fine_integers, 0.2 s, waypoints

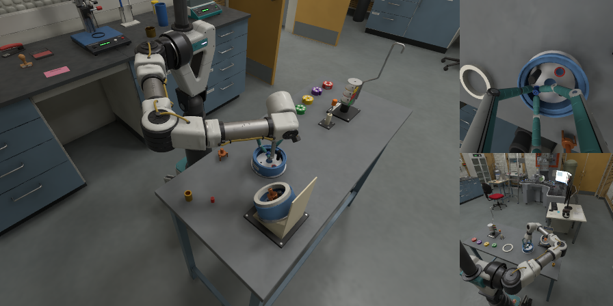R 500 -52 40, -18 22 -96, -34 -93 -15, 16, tips 0 -15 199, 12 7 200, -12 7 199. Base. Camera 855 -701 767, -46 53 -71, 76 65 0
50025,-5187,4031,-28913,4911,3240,1582,0,-1494,19909,1237,656,19950,-1198,723,19916,0,0,0

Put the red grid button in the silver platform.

50049,-5198,4276,-28915,4911,3239,1921,0,-1502,19906,1366,771,19947,-1349,784,19924,11,1,1
